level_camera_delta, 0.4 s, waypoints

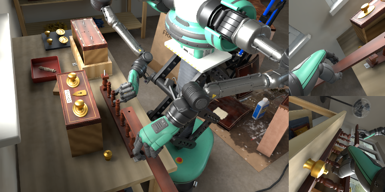R -80 712 808, -85 35 -39, 42 1 -91, 10, tips 16 29 125, 16 63 126, 7 44 65, -10 42 58, -21 41 53. L 50 620 474, 0 100 -2, 92 1 39, 29, tips 14 -24 124, 23 -68 125, 7 -68 125, -10 -43 56, -22 -42 51. Camera 773, 4 65 76, 100 -6 0

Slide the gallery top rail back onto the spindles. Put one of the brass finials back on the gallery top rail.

R515496507500500500512t499492500i499509500m499500507r500499506l500499503 L500499500500500500486t502479494i499508498m499511496r500500500l500500500
